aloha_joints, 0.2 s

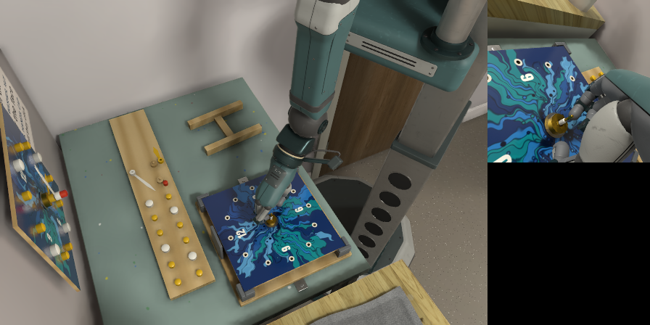R joints -84 64 117 -38 0, 96 466 54, 0 0 -100, 11 99 0, 19, tips 17 21 107, 17 68 108, 7 43 74. Torso joints 868. Base. Camera -119 861 840, 35 -48 -80, -81 -59 -1
[-1.461, 1.115, 2.041, -0.662, -0.001, 0.20, 0.017, 0.021, 0.107, 0.017, 0.068, 0.108, 0.007, 0.043, 0.074, 0.868, 0.000, 0.000, 0.000]

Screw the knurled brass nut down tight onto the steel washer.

[-1.464, 1.122, 2.027, -0.655, 0.001, 0.18, 0.017, 0.024, 0.107, 0.017, 0.068, 0.108, 0.007, 0.042, 0.073, 0.868, 0.000, 0.000, 0.000]
